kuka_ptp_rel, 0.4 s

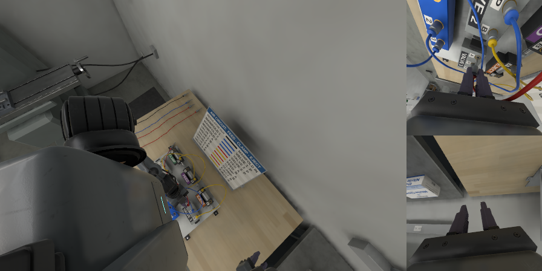R joints -49 22 -5 130 7 -38 4, 299 -276 216, 68 1 -73, -18 97 -16, 31. L joints -31 39 -55 114 1 -31 -3, 77 36 105, 18 -54 -82, 91 41 -7, 12. Torso joints 737. Base. Head 68 69. Camera 181 52 964, 14 34 -93, 93 -37 0

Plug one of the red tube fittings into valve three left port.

R: PTP_REL {A1 -0.04, A2 -0.03, A3 -0.04, A4 0.00, A5 0.04, A6 0.03, A7 -0.05}
L: PTP_REL {A1 0.13, A2 -0.20, A3 -0.01, A4 -0.84, A5 -0.09, A6 0.60, A7 0.02}
L: GRIP(0.2)
